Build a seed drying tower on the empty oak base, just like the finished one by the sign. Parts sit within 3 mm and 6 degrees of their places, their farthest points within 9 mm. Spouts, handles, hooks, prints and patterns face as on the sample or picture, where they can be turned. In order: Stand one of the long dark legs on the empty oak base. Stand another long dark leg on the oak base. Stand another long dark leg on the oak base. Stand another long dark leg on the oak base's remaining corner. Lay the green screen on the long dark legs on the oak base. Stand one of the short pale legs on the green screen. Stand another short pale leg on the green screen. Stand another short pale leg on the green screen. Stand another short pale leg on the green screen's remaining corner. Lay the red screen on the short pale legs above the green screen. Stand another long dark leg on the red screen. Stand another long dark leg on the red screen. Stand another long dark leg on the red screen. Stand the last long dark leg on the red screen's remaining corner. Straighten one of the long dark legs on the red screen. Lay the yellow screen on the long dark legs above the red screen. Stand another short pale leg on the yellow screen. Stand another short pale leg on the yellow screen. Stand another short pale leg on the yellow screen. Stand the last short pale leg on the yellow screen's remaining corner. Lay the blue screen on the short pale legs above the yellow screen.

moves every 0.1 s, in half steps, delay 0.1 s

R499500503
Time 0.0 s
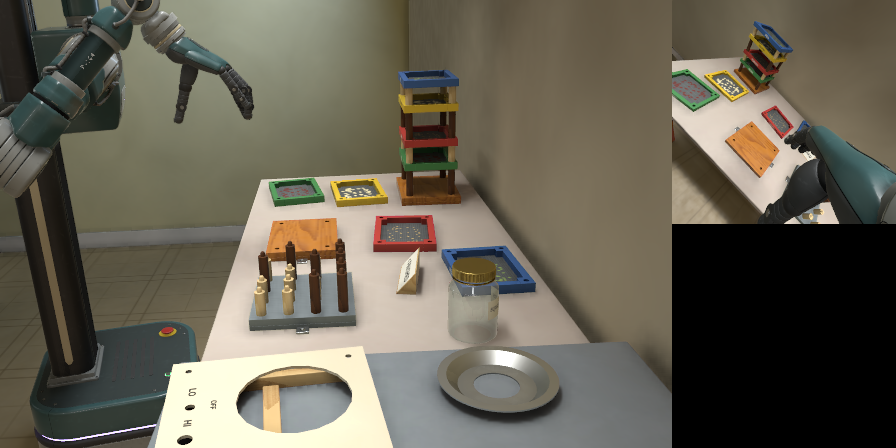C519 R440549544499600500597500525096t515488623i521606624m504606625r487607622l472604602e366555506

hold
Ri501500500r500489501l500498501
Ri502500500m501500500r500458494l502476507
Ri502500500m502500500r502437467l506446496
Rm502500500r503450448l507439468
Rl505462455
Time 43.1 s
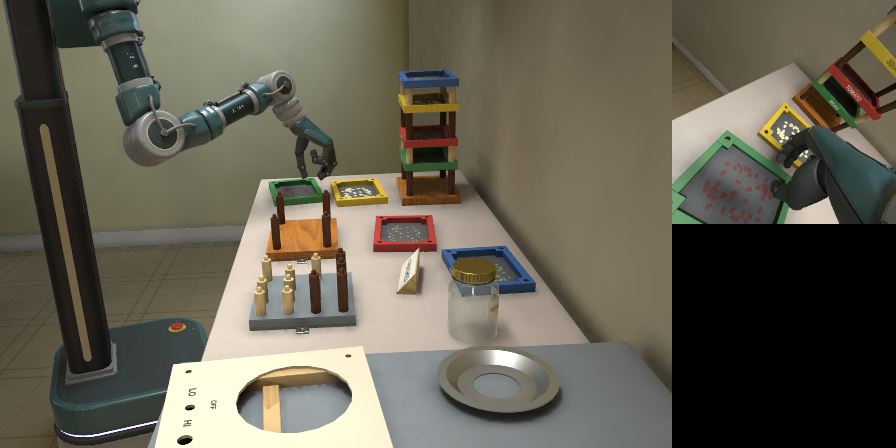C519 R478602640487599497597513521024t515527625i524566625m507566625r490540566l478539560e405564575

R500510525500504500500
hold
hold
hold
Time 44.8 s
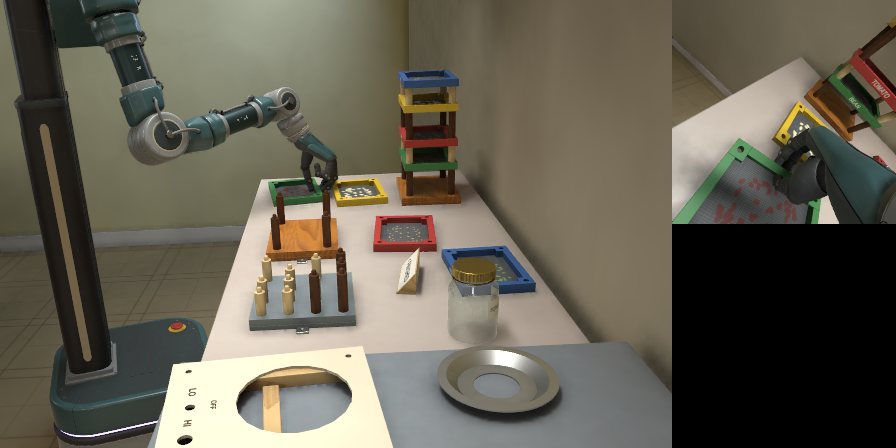C519 R479611644487599498597513519008t515536624i523559625m506559625r490540563l479539557e404565579

R498496501r500500497l500500498
R498490501501500502500r500500497l500500498
R498482501
R500474500499500503500r500501497l500501498
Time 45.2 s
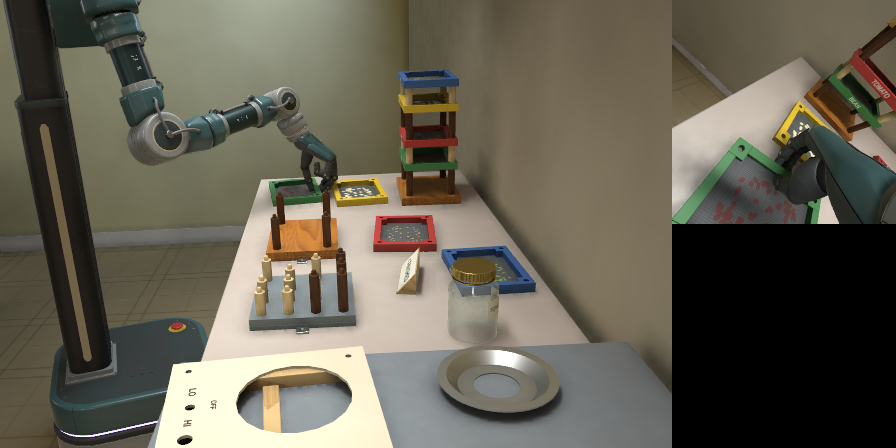C519 R479610644486599498597514519008t515536624i523559625m506558625r490540560l479539554e404565579

R500464500
R508452497
R523442481500498500500r499501498l500501498
R544438461500496500500
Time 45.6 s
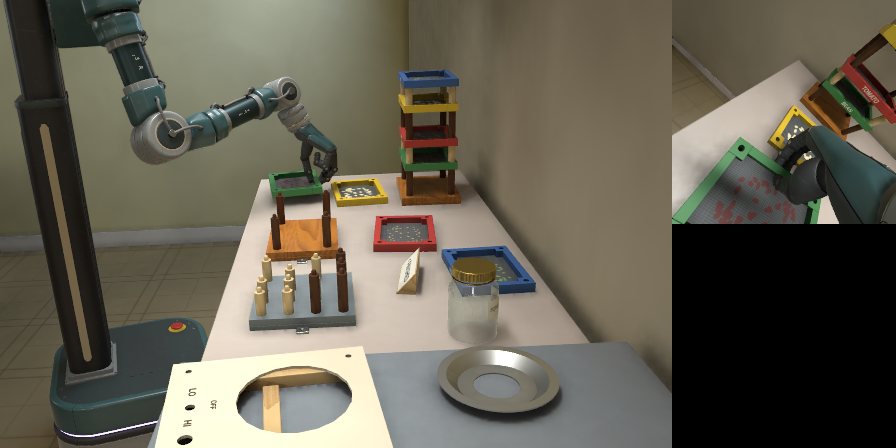C519 R480603643485599497597515519008t515536624i523559625m506558625r491541557l479540553e407564578

R556436448501496502500
R559438445501496502500r500502499l500501499
R556438448500496500500
R551442452500496500500
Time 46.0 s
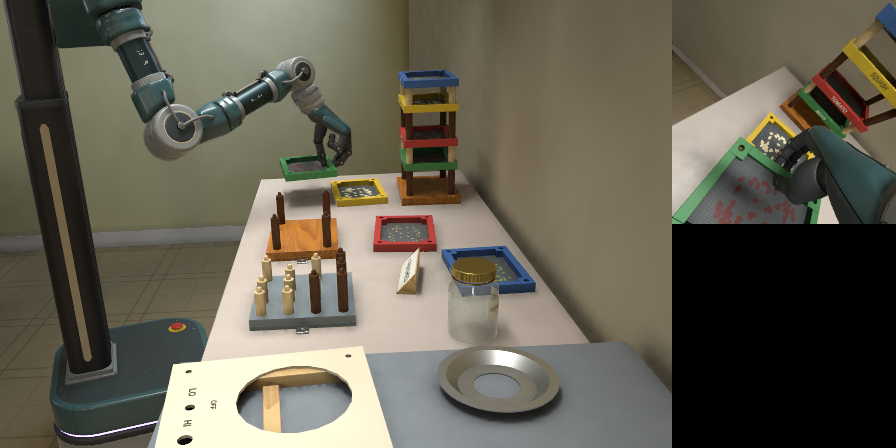C519 R491591633485599497596515522008t515536624i523559625m506558625r490543556l478542551e416560573

R542452462500496500500
R530466470
R514482486
hold
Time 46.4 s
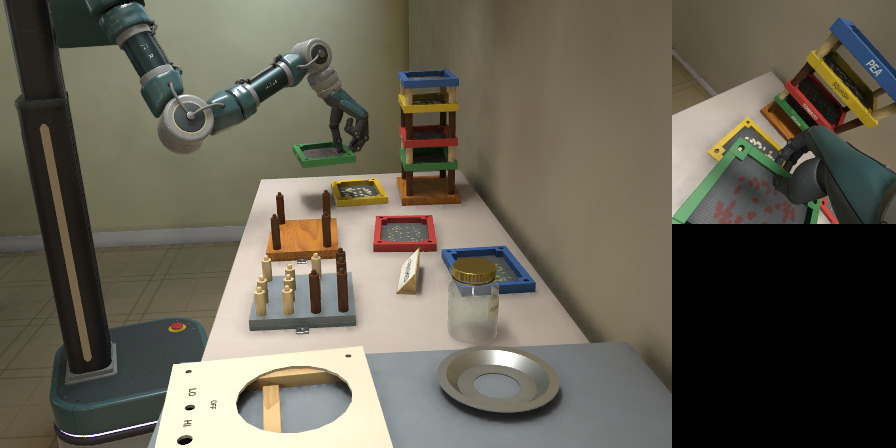C519 R499583625485599497596515524008t515536624i523559625m506558625r490543555l478542551e421556571

hold
hold
hold
Rt501520492m500491496
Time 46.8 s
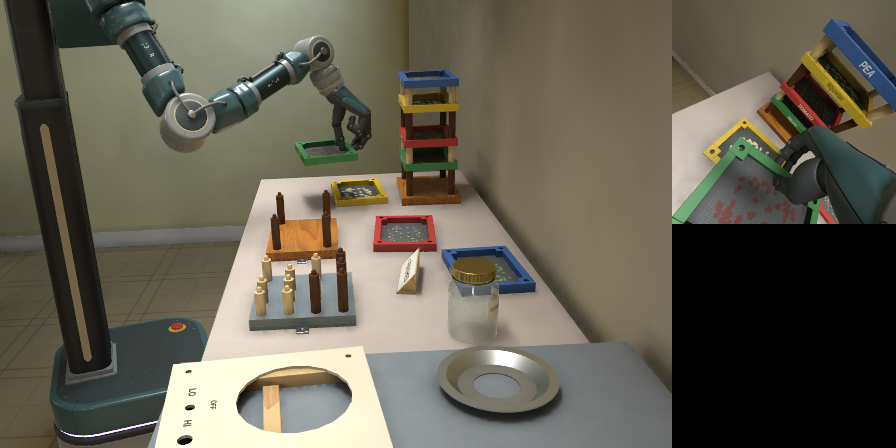C519 R499582625485599496596515524008t515536624i523559625m506558625r490543555l478542551e421556571

hold
R496498499
hold
hold
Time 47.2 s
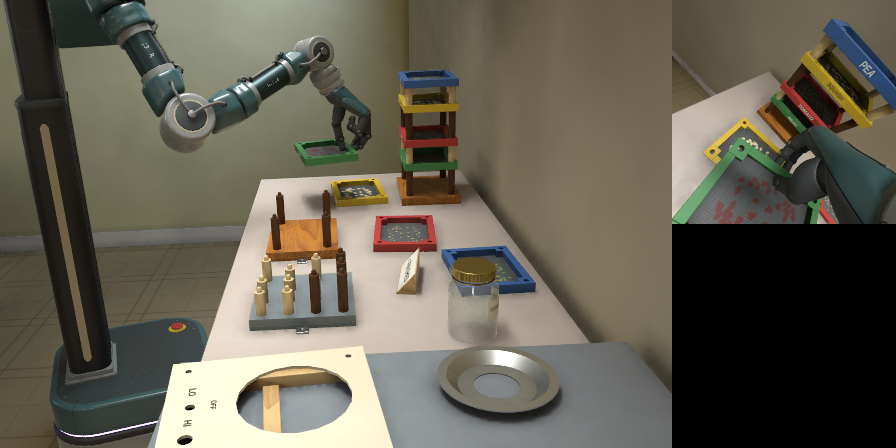C519 R499583625485599497596515524008t515536624i523559625m507558625r490543555l478542551e421556570

hold
B499499499
B495493490
B488481473
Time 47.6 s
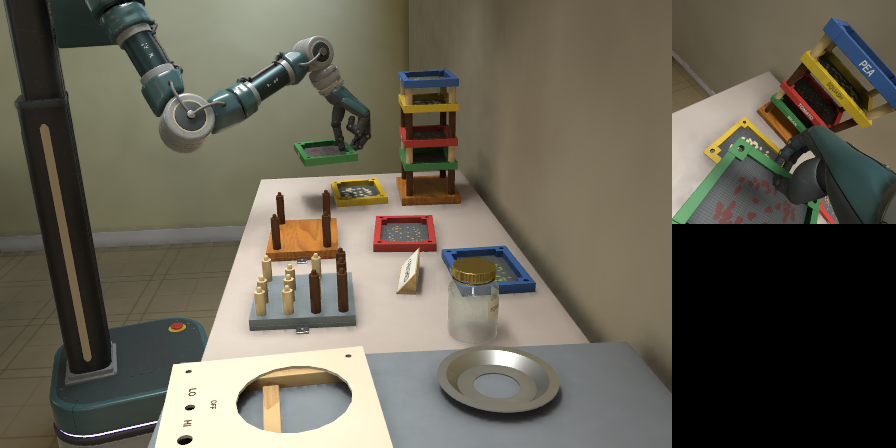C519 R499583624485599496596515523008t515536624i523559625m507558625r490543555l478542551e421556569

B480469453
B473459439
B470456434
B472459439
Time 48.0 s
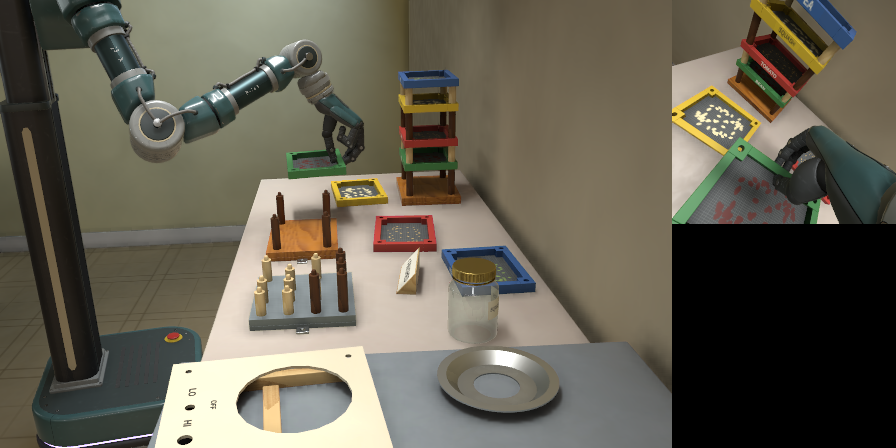C519 R492583585485599499598515509008t515536624i523559625m507558625r490543555l478542551e406556543

B478468451
B487480470
hold
hold
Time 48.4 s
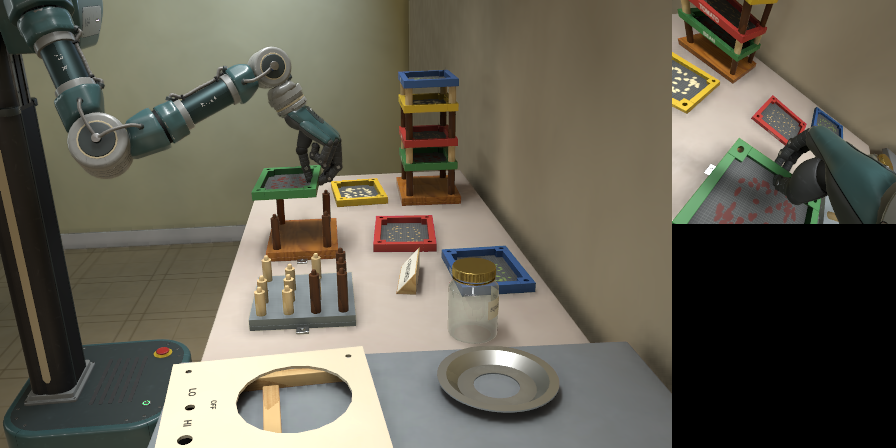C519 R483582560485599501599515499008t515536624i523558625m507558625r490543555l478542551e395556528

hold
hold
hold
hold
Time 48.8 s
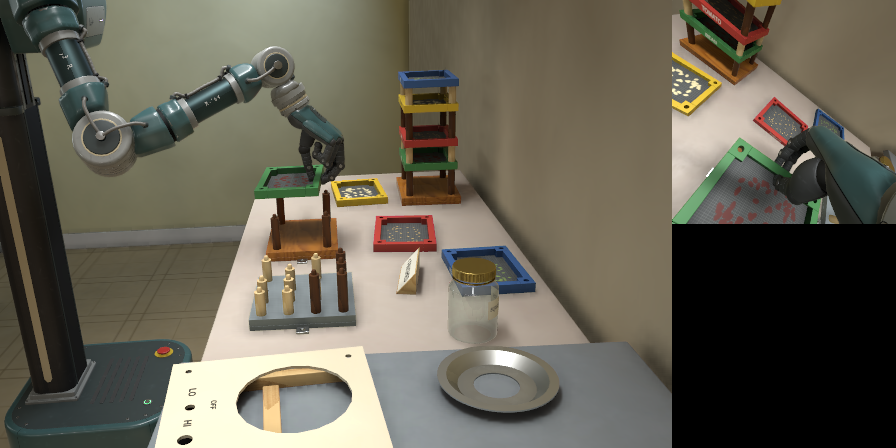C519 R484583562485599500599515499008t515536624i523558625m507558625r490543555l478542551e396556529

hold
hold
hold
R508508494499498503500
R518516488499496503500
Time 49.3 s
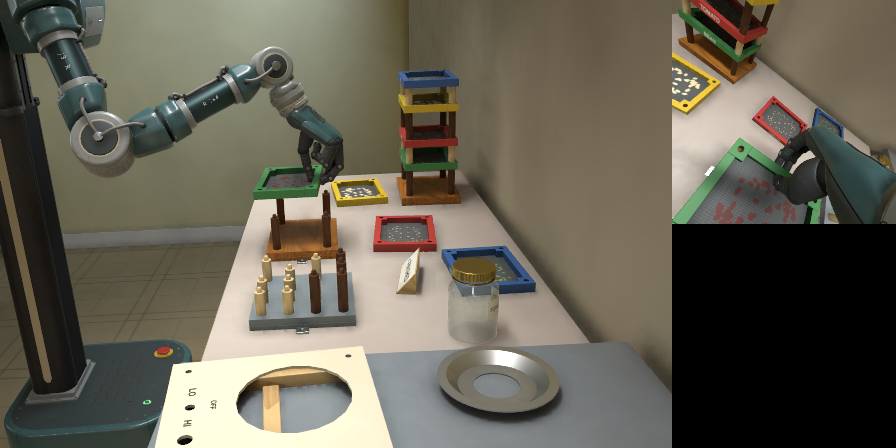C519 R484583562485599500599515499008t515536624i523558625m507558625r490543555l478542551e396556528

R525522483498494504500t500520492
R523518487499494503500
R513510494
hold
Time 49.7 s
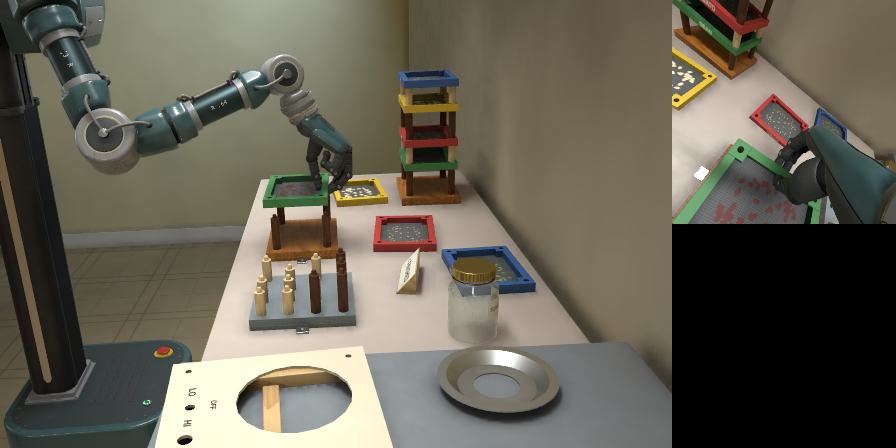C519 R489587559482598499598518503008t514536624i523558625m507558625r490543555l478542551e399555528

hold
hold
R498498501
hold
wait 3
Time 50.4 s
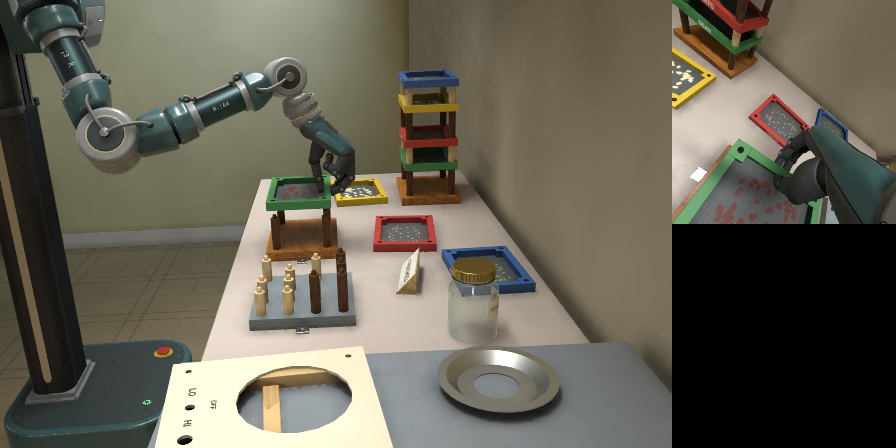C519 R489587559483598499598518503008t514536624i523558625m507558625r490543555l478542551e399555528

R499498503
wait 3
R498506501497500499500
R499514503
R498518501497500499500
R498514501498500497500
